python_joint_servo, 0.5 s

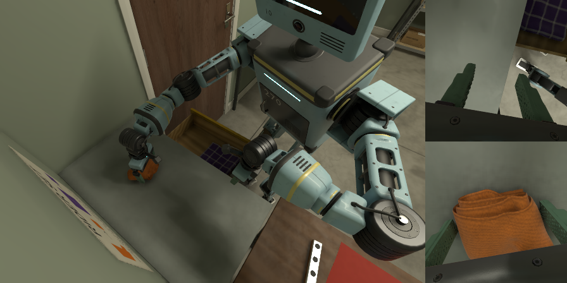R joints 95 11 -70 40 -114 86 -107, 658 -171 824, -1 1 -100, 72 69 0, 110. L joints 119 42 -99 126 -93 72 15, 397 110 943, 6 -19 -98, -94 -34 0, 54. Torso joints 431. Base. Camera 676 335 1617, -34 -48 -81, -83 56 2
right.servo_j([1.657, 0.185, -1.215, 0.698, -1.991, 1.502, -1.864])
right.gripper.move(0.110)
left.servo_j([2.082, 0.725, -1.734, 2.205, -1.622, 1.252, 0.260])
left.gripper.move(0.054)
torso.move(0.431)
base.move(0.000, 0.000, 0.000)

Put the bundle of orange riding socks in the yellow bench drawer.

right.servo_j([1.641, 0.167, -1.222, 0.654, -1.996, 1.467, -1.881])
left.servo_j([2.082, 0.725, -1.734, 2.202, -1.621, 1.251, 0.258])
